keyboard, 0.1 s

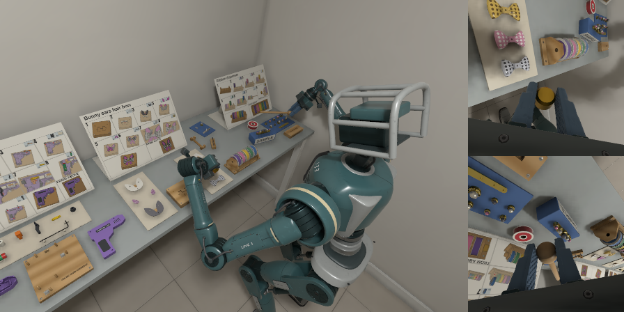R 405 726 1208, -57 82 -7, 13 1 -99, 25. L 0 732 727, 40 65 65, 73 -66 21, 24. Base. Camera 894, 8 67 74, 99 -11 0

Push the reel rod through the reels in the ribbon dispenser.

R> x8 L> x6 B -1 -3 -0.1
